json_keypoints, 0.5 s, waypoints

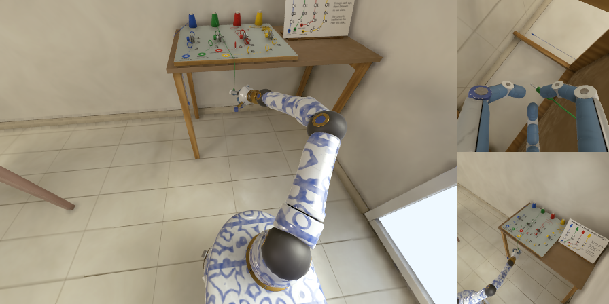R 829 3 606, 83 35 -43, 40 17 90, 26, tips 0 -21 132, 18 10 133, -18 10 133. Base. Head -6 51. Camera 15 142 1125, 62 -7 -78, -11 -99 0
{"arm": {"points": [729.6, -39.0, 658.0, 819.9, -0.5, 585.4, 838.2, 7.2, 626.6], "thumb": [0.0, -21.0, 132.5], "index": [18.0, 10.4, 132.8], "middle": [-18.1, 10.4, 132.8]}, "base": [0.0, 0.0, 0.000], "head": [-0.113, 0.897]}

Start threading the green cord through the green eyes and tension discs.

{"arm": {"points": [743.5, -26.9, 658.4, 833.9, 11.6, 585.8, 852.1, 19.3, 626.9], "thumb": [0.0, -20.9, 132.5], "index": [18.7, 10.5, 132.4], "middle": [-18.8, 10.5, 132.4]}, "base": [0.1, 0.2, 0.000], "head": [-0.111, 0.897]}
